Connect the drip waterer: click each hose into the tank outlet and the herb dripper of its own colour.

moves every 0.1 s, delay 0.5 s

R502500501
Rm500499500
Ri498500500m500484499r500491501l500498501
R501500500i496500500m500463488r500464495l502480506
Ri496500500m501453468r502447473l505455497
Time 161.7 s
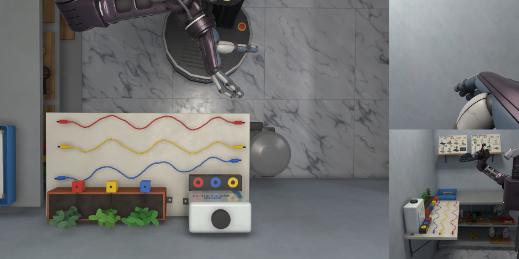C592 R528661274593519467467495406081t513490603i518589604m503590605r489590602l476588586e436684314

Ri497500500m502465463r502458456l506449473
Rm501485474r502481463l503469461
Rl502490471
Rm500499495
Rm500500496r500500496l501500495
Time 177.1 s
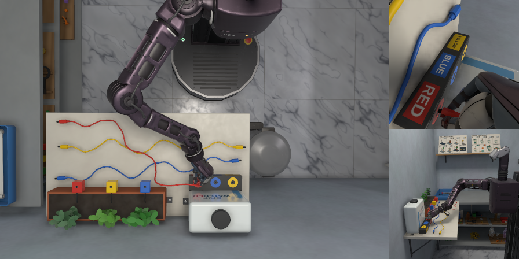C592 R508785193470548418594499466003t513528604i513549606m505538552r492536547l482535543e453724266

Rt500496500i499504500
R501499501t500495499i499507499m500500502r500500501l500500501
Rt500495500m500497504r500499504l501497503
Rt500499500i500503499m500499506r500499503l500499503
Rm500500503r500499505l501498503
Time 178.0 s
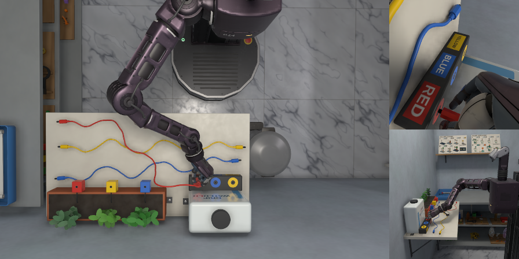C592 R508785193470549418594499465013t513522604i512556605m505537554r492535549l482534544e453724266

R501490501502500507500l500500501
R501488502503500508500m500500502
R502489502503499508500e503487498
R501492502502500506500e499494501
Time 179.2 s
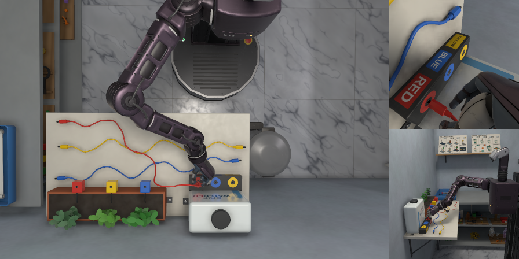C592 R508779193464548420593514466012t513522604i512556605m506537562r492534555l482533550e455716264

Rt500503500i500496500
Rt500503500i500496500
Rt500503500i501496500
Rt499503500i500497500
Rt500502500i500499500
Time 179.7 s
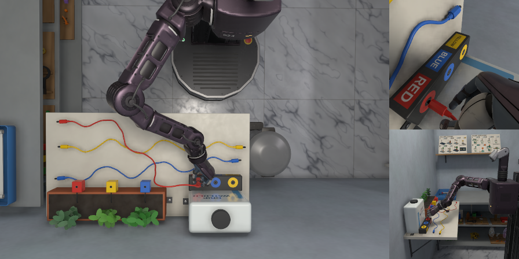C592 R508779193464548420593514466008t513525604i513553605m506537562r492534555l482533550e455716264

Rt500507498i501492497m500500499
Rt502518493i504482492m500500497r500500498l501500498
Rt503527486i505473485
Rt503523490i505478489m500500497r500500497
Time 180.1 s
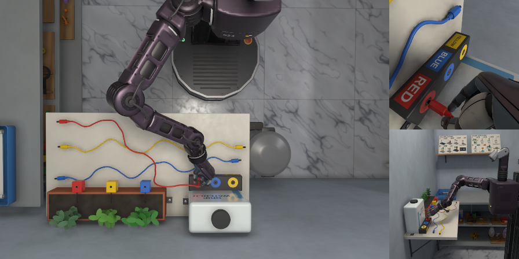C592 R508779193464548420593514466002t513528604i513549605m506537562r492534555l482533550e455716264

Rt502516493i503484493m500500497l500500498
R500500500t501511496i502490496r500500498
Rt501505498i501495498m500500497r500500498l500500498
R500500500t500498501i499503501m500500505r500500504l500500503
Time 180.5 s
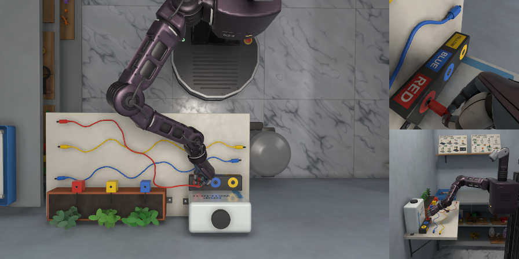C592 R508779193464548420593514466000t513531604i514545604m506537560r492534554l482533549e455716264

Rt500504499i499497499m500500504r499501503l500500503
Ri500497499m500500502r499501501l500500501
Rm500500498r500501498
R501502500l500500498
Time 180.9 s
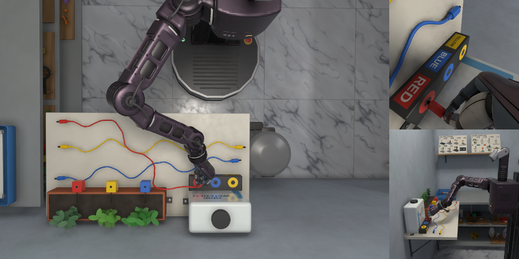C592 R508779193464547420593514466000t513535603i515542604m506537557r492533551l482533547e455716264

R501504499t501504499r500500498
R500507499m500500499
R498510500l500500499
R497513500m500500499
R496516500r500501499
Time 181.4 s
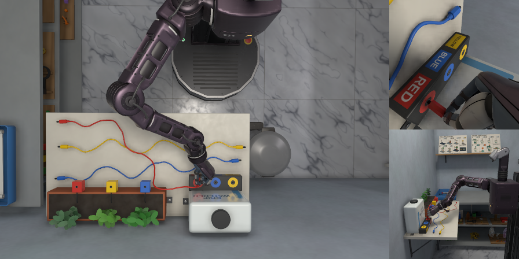C592 R508779193464548420593514466000t512534603i514543604m506537559r492534553l482533548e455716264

R496519500
R496521500m500500499
hold
R495516498l500501499
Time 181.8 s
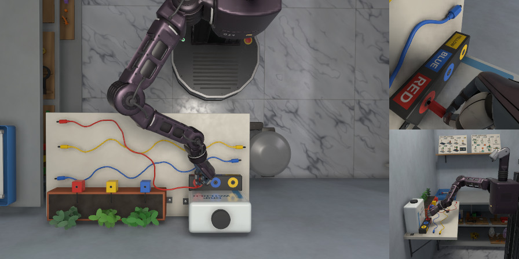C592 R508779193464546419593513466000t512534604i514543604m506537558r492534551l482533546e455717264

hold
hold
hold
R495513497
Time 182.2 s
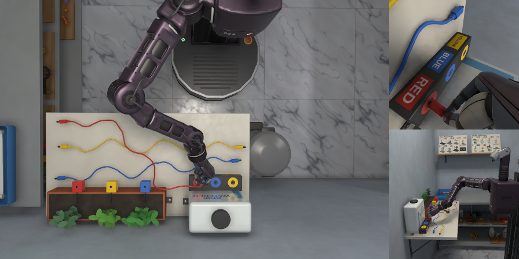C592 R508781193465545418593513467000t513534603i514543604m506537557r492535551l482533546e455719265

R495512497
R494516497l501499501
R493521497m500500501r500500501
R492522497
hold
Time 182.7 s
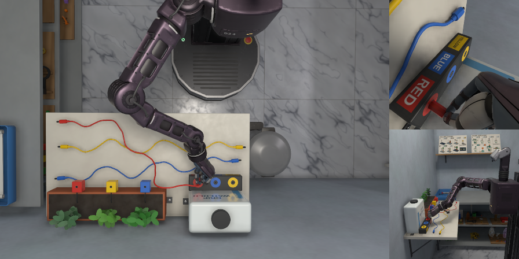C592 R508781194465545418593512467000t513534603i514543604m506537557r492535550l482534545e455719265

hold
R497510499t501503499i501497499
R500501500t500497500i499503500m500500502r500500501l500500501
R502499500t500490501i499510501m500499503r500500502
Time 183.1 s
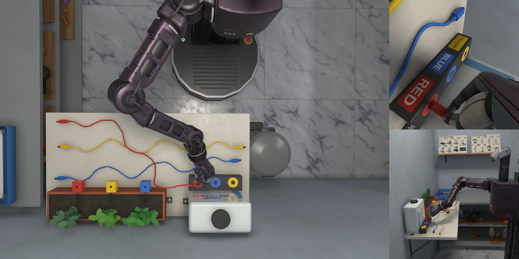C592 R508781194465545418593512467000t513534603i514543604m506537557r492535551l482533546e455720265

R501498500t500489501i499512501m500499503l500500501
Rt500491501i499513502m499500502r500500502l500500501
R502499501i499506500m499500502l500500501
Ri500501500l500500501
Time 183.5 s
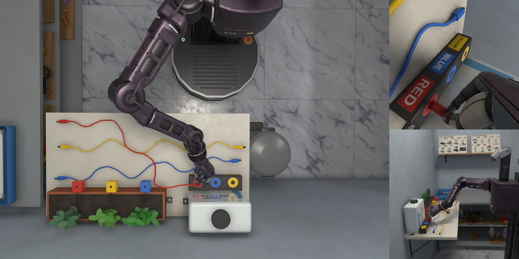C592 R508781194464545418593513466000t513535603i514544604m506537558r492535551l482533546e455720265

Ri500499500m500500501r500499501l500500501
R501499500500502500500l500500501
R501498500500503500500l500500501
R501497499500504500500r500500501
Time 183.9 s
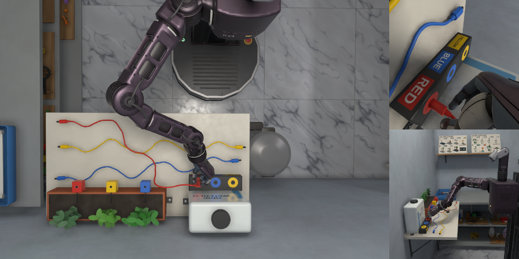C592 R508780193464547420593514466009t513524604i513555605m506536561r492535553l482533548e455718265

R501497499500504501500
R501497499500504501500
Re499506500
hold
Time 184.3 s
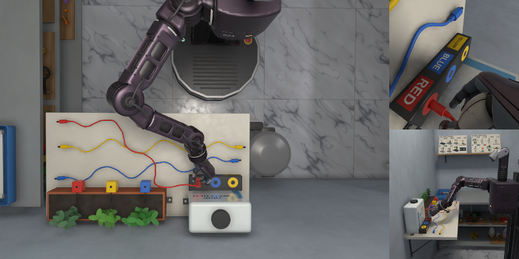C592 R508780193463548420593514465012t513522605i513556605m505536562r492534555l482533549e455717264

hold
R501500501499500500500
hold
hold
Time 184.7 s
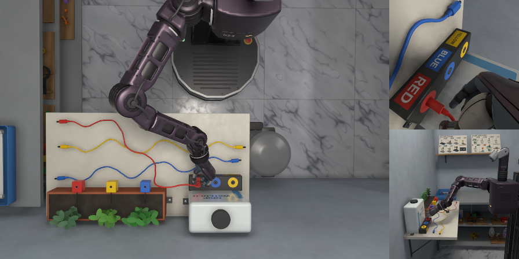C592 R508779193458547422591514460012t513522605i513556605m505536562r492534555l482533549e457717263

R500502501t500506500i500495500
R500504500
Rt500506500i500494500
Rt500505500i501494500
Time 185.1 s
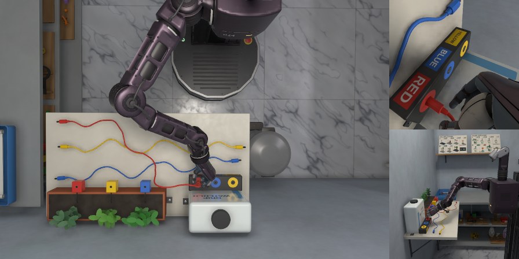C592 R508779193458547423590514460012t513522605i513556605m505536562r492534556l482533549e456718264

R501500501t500505500i501494500
Rt500505500i501494500
Ri500499500
Rt500509498i501490497m500500499r500500499
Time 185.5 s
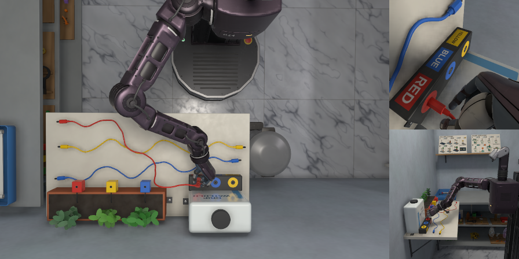C592 R508780193458547422590514459006t513526605i513553606m505536562r492534556l482533549e456719264

R500504501t501516494i502482493m500500498r500500497l501500498
R500507501t502521491i504477490m500500497
Rm500500497
R500506501m500500497r500500498l500500498
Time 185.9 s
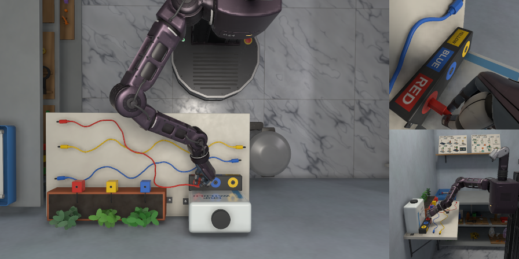C592 R508780192458547422590514460000t513531605i514548606m505536562r492534556l482533549e456720264

Rm500500497r500500498
R499505501t504520492r500500498l500500498
Rm500500497r500500498l500501498
R499503500
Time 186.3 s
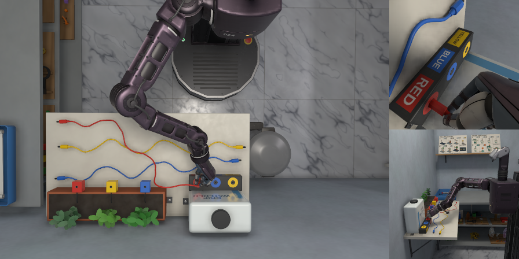C592 R508781193458546422590514460000t511532605i513547606m505536560r492534553l482533548e456720264

R500501500t504519492i504479491m500500498r500500498l500501498
R500498500
R500497501m500501498r500501498
R501497501
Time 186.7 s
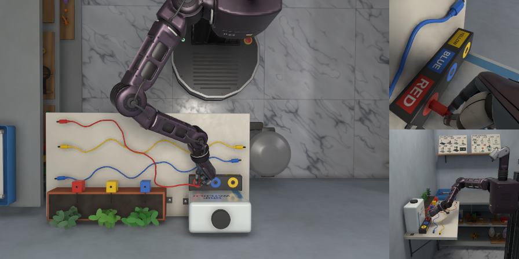C592 R508781193458546422590513459000t511532605i513547606m505536557r492534551l482533546e456721264

R501496501
hold
Rt502518493r499501499l500501499
hold
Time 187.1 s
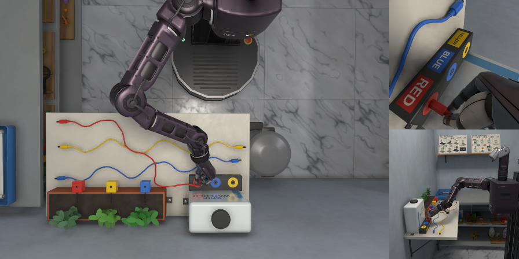C592 R508781193458547422590514460000t512532605i513547606m505536555r492534549l482535544e456720264

hold
R501498501t501516494i503483493r500501500l500500501
R501498502t500505497i501494497m500500502r500500503l500500502
R504496507t499493499i499506499m500499506r500498507l501498505
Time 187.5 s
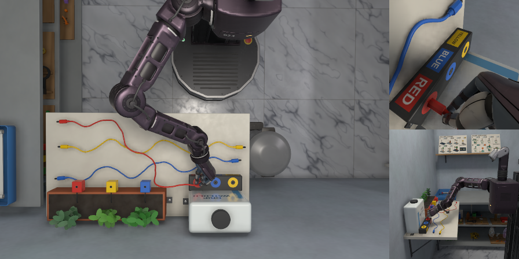C592 R508780193458547422590514460000t513532605i513547606m505537553r492535547l482535543e456720264

R507492514t498489500i498510499m500501507r500499505
R512487521501501499500t499488500i499512499m500500507r500500502l500499503
R514485524503502497500t499493500i499507500r500500502e501487500
R515486523505505493500t500497500m500499502l500500501e500488500
R514488521507507488500l500500501e499492501
R512490517508509486500r500500501
R510492513509509486500r500500501l500500501
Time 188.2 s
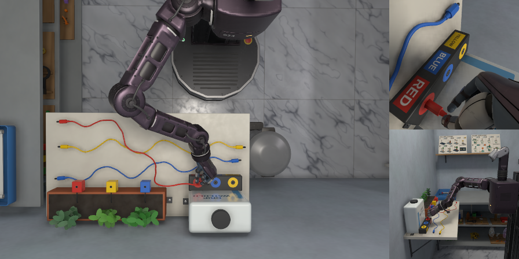C592 R509778195458547422590514459004t513527604i513551605m505537558r491534552l482534547e456719264

R509494511509509486500
R508495509508508487500
R508496508508508487500
R508497507509508486500
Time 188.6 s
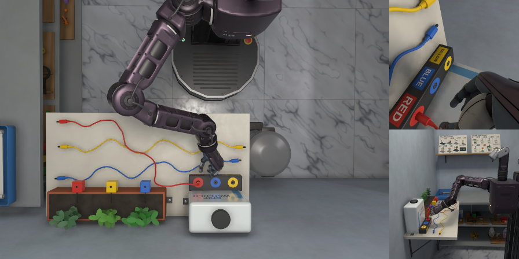C592 R515773205459556428589507455015t512520604i513558605m505537562r491534554l482534548e456715264

R508499506509509486500
R507500505508509487500
R507501504508509487500
R506502503508508486500
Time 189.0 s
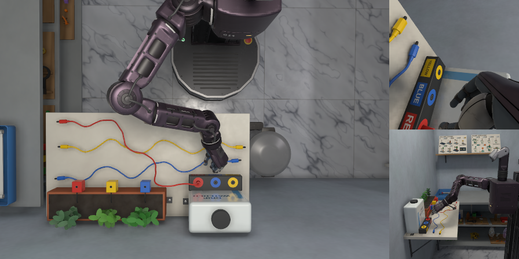C592 R519771210463572441583496444015t512520604i513558605m505537562r491534555l481534549e455714265

R506503501508508486500e499505501
R507504500508508486500e498504501
R508505500509509486500
R507507499509509487500
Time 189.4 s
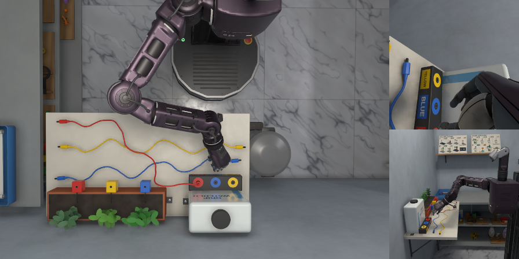C592 R522771212473585456573488433015t512520604i513558605m505537562r491534555l481534549e454716265

R506508498508508487500
R506508497508508486500
R506509496508509486500
R506510497508509486500
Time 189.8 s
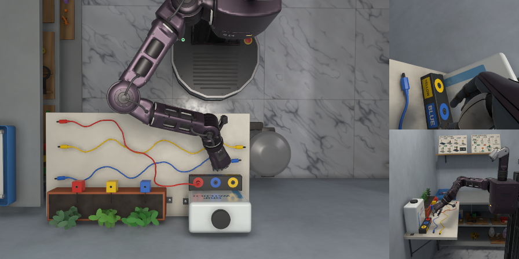C592 R525773213488595471560483422015t512520604i513558605m505537562r491534555l481534549e454719265

R505510497508508486500
R504510497508508487500
R504510497508508487500
R504510498508509486500
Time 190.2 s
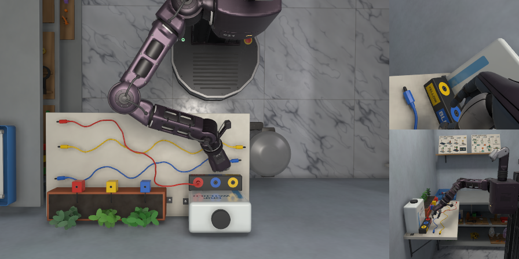C592 R528776213503598482548483414015t512520604i513558605m505537562r491534555l481534549e454722266

R502511499508509486500
R501512499508509486500
R500513499508509486500e497511505
R500512500508508487500e497510505
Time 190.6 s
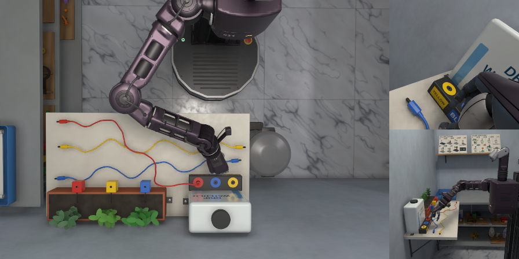C592 R530780211521598493533486407015t512520604i513558605m505537562r491534555l481534549e453728266

R499510501506506490500
R500506501504504493500
hold
hold
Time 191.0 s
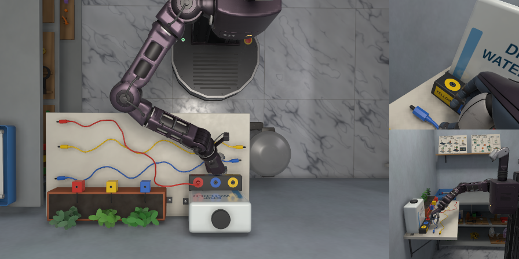C592 R531785210540592500519492402015t512520604i513558605m505537562r491534555l481534549e453734268

R501500501500500500500
R501500501
hold
R505500501
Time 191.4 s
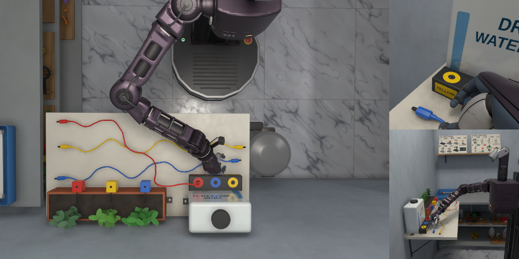C592 R531789210554584504509500400015t512520604i513558605m505537562r491534555l481534549e452738270

R511503502
R517506502
R522508502
R522510503
R516513502
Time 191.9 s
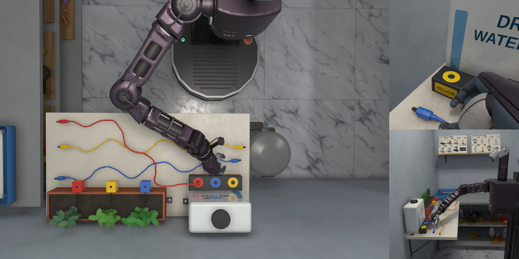C592 R531789210555584505508500400015t512520604i513558605m505537562r491534555l481534549e452738270

R509512501
R505509502
R503505501
hold
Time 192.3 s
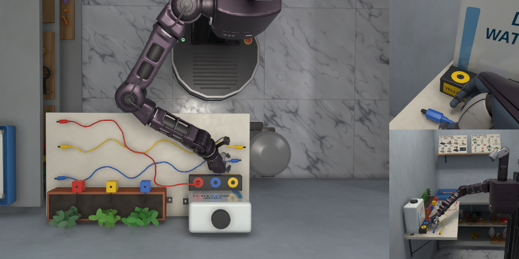C592 R538792211555584505508500400015t512520604i513558605m505537562r491534555l481534549e456742268

R501501501500499501500
Rt499501500
hold
R501501501500500500500t499505500i500496500l501499501
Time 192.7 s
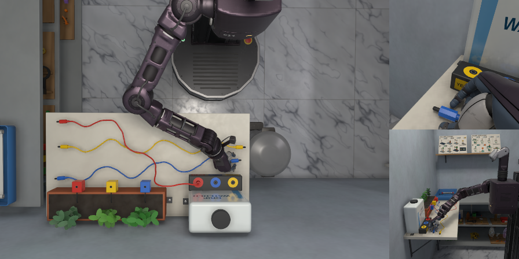C592 R542796211555584504508500400015t512520604i513558605m505537562r491534555l481534549e460746267

hold
Rt499505500i500495500
Rt499505500i500495500
Rt499505500i500495500
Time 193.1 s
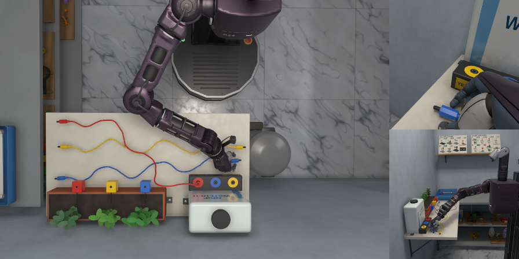C592 R542797211554584505509500400015t513520604i513558605m505537562r491534555l481534549e460746267

Rt499505500i501495500
Rt499502500i500497500
Rt499507498i501494498l500500499
Rt500512496i502488496m500500497r500500498l500500498
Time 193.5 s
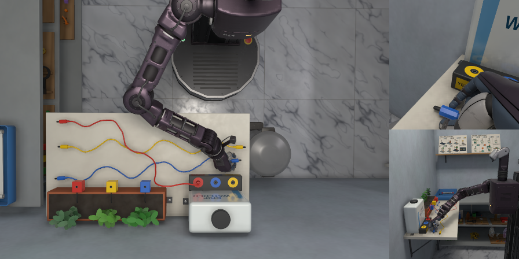C592 R542797211554584505509500400009t514524605i513554605m505536562r491534555l482533550e460746267

Rt500516494i502485494
Rr500500498l501500498
R501501501t500516494i503485494m500500497r500500498l501501498
Rr500500498
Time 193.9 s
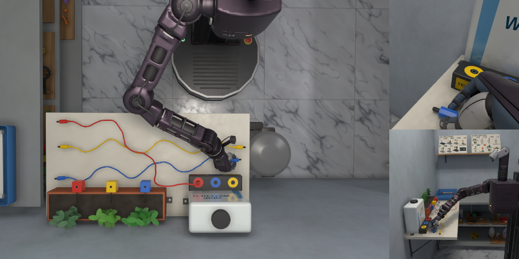C592 R542796211554584505509500400005t514527605i513551606m505536562r491534555l482533550e460746267

Rm500500497r500500498l500500498
hold
Rm500500497r500500498l500500498
R501499501499499502500t501519493i502481492r500500498
